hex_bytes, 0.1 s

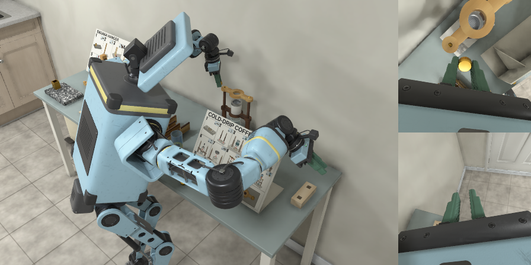R 393 856 894, 73 64 -25, -32 0 -95, 19. L 74 885 1531, 23 97 -3, -10 0 -99, 25. Base. Camera 1207, -2 61 79, 100 3 0

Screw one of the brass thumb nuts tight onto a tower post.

800800800800800800D358297F27EE7F97E480DFF9800800800
